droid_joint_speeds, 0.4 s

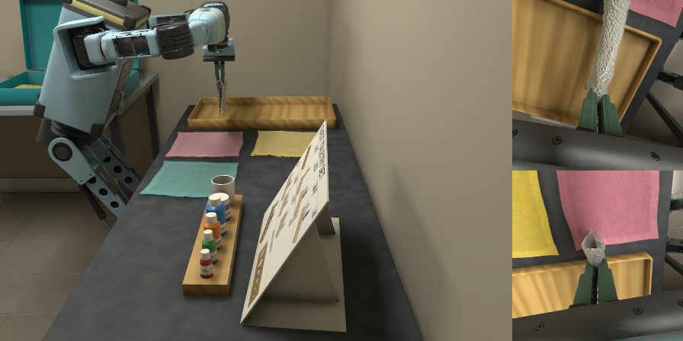R joints 122 34 -89 108 -82 93 -16, 459 -130 217, -1 0 -100, -100 1 1, 4. L joints 114 23 -79 104 92 -100 -10, 455 62 216, 1 0 -100, -100 1 -1, 4. Torso joints 431. Base. Camera 525 -1884 624, 3 92 -40, 100 -4 -2

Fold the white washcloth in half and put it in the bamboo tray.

[0.00, 0.00, 0.00, 0.00, 0.00, 0.00, 0.00, 0.97, 0.00, 0.00, 0.00, -0.01, 0.00, 0.00, 0.00, 0.98, 0.000, -0.013, 0.047, 0.004]
